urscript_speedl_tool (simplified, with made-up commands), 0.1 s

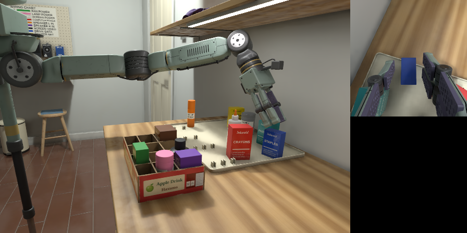R 285 161 603, 35 82 -46, -79 0 -62, 43. Base. Camera 1082, 0 26 97, 100 -2 0

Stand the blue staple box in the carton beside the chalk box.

speedl(in_tool([-0.027, 0.000, 0.037, 0.00, 0.00, 0.00]), a=5)
rq_move(163)
set_base([0.000, 0.000, 0.00])
